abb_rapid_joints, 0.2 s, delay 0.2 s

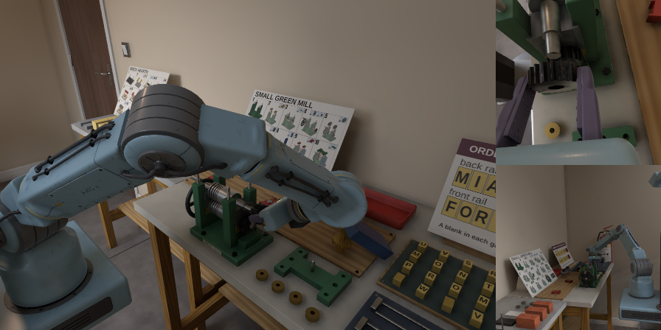R joints 70 55 40 84 -19 105 18, 459 -274 975, 0 86 -51, 100 0 0, 42. Torso joints 516. Base. Camera 0 -670 1369, 64 64 -42, 71 -71 -1
MoveAbsJ [70.4,55.3,39.8,84.4,-18.6,104.7,17.8], vmax, fine, tool0;
g_MoveTo 41.8;
Set_torso [516.0];
Set_base [0.0,0.0,0.0];

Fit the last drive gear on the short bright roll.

MoveAbsJ [70.4,55.4,39.8,84.8,-18.4,104.8,17.8], vmax, fine, tool0;
g_MoveTo 32.0;
Set_base [0.0,0.1,0.0];
